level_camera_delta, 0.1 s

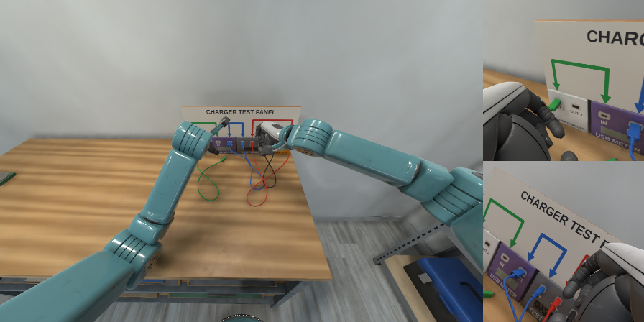R 57 343 443, -34 90 28, -19 -36 91, 11, tips 18 28 106, 17 65 108, 6 44 74. L -106 359 446, 36 83 43, 76 0 -64, 10, tips 17 -29 106, 18 -65 107, 6 -44 74. Base. Head 0 43. Camera 472, 0 68 73, 100 0 0

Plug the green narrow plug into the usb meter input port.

R500500500500500500501t500500501i500500500m500499500 L509532520501499500495t501496498i501504499m500500499 B500500500
